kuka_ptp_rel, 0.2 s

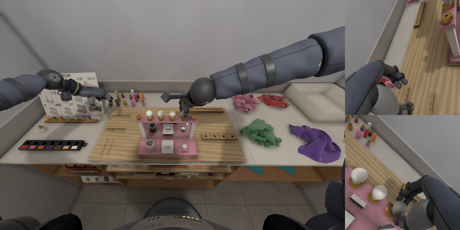R joints 124 26 -123 121 67 -58 96, 491 -55 1069, 0 1 -100, 99 13 0, 21, tips 15 29 124, 24 65 125, 6 65 125, -10 42 56, -22 41 51. L joints 106 68 -115 88 121 -50 -43, 563 356 1034, 1 0 -100, -64 77 0, 35, tips 16 -22 124, 23 -72 125, 6 -72 125, -10 -40 66, -21 -39 59. Torso joints 745. Base. Head 0 48. Camera 129 -1 1455, 67 0 -74, 0 -100 0

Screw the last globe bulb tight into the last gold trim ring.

R: PTP_REL {A1 -0.49, A2 -7.76, A3 1.56, A4 -4.70, A5 8.30, A6 -13.32, A7 18.67}
R: GRIP(6.6)
L: PTP_REL {A1 0.06, A2 -0.16, A3 -0.03, A4 -0.01, A5 -0.09, A6 0.00, A7 0.20}
L: GRIP(35.2)
